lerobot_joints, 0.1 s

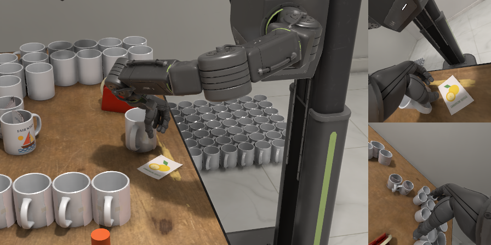R joints 138 47 -118 106 -89 69 -123, 535 -193 1153, 0 0 -100, 100 0 0, 81, tips 13 -10 103, 18 89 104, 3 90 105, -11 90 102, -24 88 86. L joints 98 46 -113 106 129 -71 -96, 389 141 902, 0 0 -100, 79 61 0, 25, tips 12 -19 104, 18 -57 106, 4 -57 106, -10 -57 102, -23 -42 92. Torso joints 693. Camera 629 1444 1654, -20 -85 -48, -98 22 2
{"right_j1.pos": 137.6, "right_j2.pos": 47.1, "right_j3.pos": -118.1, "right_j4.pos": 106.3, "right_j5.pos": -88.6, "right_j6.pos": 68.6, "right_j7.pos": -122.8, "right_grip.pos": 100, "right_thumb_x.pos": 12.5, "right_thumb_y.pos": -10.3, "right_thumb_z.pos": 103.3, "right_index_x.pos": 17.8, "right_index_y.pos": 89.0, "right_index_z.pos": 104.3, "right_middle_x.pos": 3.3, "right_middle_y.pos": 89.6, "right_middle_z.pos": 105.3, "right_ring_x.pos": -10.6, "right_ring_y.pos": 89.9, "right_ring_z.pos": 102.2, "right_little_x.pos": -23.7, "right_little_y.pos": 87.8, "right_little_z.pos": 85.8, "left_j1.pos": 97.7, "left_j2.pos": 45.9, "left_j3.pos": -113.3, "left_j4.pos": 106.0, "left_j5.pos": 129.4, "left_j6.pos": -71.2, "left_j7.pos": -96.3, "left_grip.pos": 31, "left_thumb_x.pos": 12.4, "left_thumb_y.pos": -19.3, "left_thumb_z.pos": 104.4, "left_index_x.pos": 17.7, "left_index_y.pos": -57.1, "left_index_z.pos": 105.7, "left_middle_x.pos": 3.8, "left_middle_y.pos": -57.3, "left_middle_z.pos": 105.7, "left_ring_x.pos": -10.5, "left_ring_y.pos": -57.3, "left_ring_z.pos": 102.4, "left_little_x.pos": -23.1, "left_little_y.pos": -42.2, "left_little_z.pos": 91.6, "t1.pos": 692.6}

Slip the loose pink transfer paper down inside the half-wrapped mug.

{"right_j1.pos": 137.5, "right_j2.pos": 47.1, "right_j3.pos": -118.1, "right_j4.pos": 106.2, "right_j5.pos": -88.6, "right_j6.pos": 68.6, "right_j7.pos": -122.9, "right_grip.pos": 100, "right_thumb_x.pos": 12.5, "right_thumb_y.pos": -10.3, "right_thumb_z.pos": 103.3, "right_index_x.pos": 17.8, "right_index_y.pos": 89.0, "right_index_z.pos": 104.3, "right_middle_x.pos": 3.3, "right_middle_y.pos": 89.6, "right_middle_z.pos": 105.3, "right_ring_x.pos": -10.6, "right_ring_y.pos": 89.9, "right_ring_z.pos": 102.2, "right_little_x.pos": -23.7, "right_little_y.pos": 87.8, "right_little_z.pos": 85.8, "left_j1.pos": 95.3, "left_j2.pos": 45.3, "left_j3.pos": -113.8, "left_j4.pos": 105.0, "left_j5.pos": 127.8, "left_j6.pos": -69.6, "left_j7.pos": -97.3, "left_grip.pos": 55, "left_thumb_x.pos": 12.4, "left_thumb_y.pos": -8.3, "left_thumb_z.pos": 104.4, "left_index_x.pos": 17.7, "left_index_y.pos": -71.1, "left_index_z.pos": 105.8, "left_middle_x.pos": 3.8, "left_middle_y.pos": -70.3, "left_middle_z.pos": 105.7, "left_ring_x.pos": -10.5, "left_ring_y.pos": -70.3, "left_ring_z.pos": 102.3, "left_little_x.pos": -23.2, "left_little_y.pos": -71.2, "left_little_z.pos": 91.7, "t1.pos": 692.6}
